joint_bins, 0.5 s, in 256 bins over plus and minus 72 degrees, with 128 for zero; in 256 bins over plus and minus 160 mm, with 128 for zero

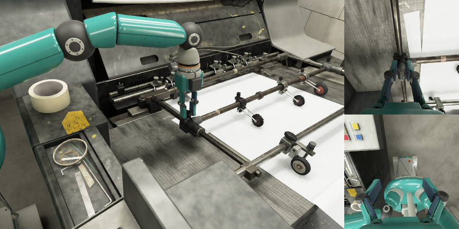R joints -45 40 50 -14 104 43, 435 62 1198, 0 0 -100, 0 -100 0, 96. L joints 71 43 34 3 80 100, 271 774 948, 17 0 -99, 13 99 3, 21. Torso joints 535. Camera 730 351 1429, -61 48 -63, 56 82 8

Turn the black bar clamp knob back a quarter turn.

128 128 128 128 128 128 255 128 127 129 128 127 43 0 128
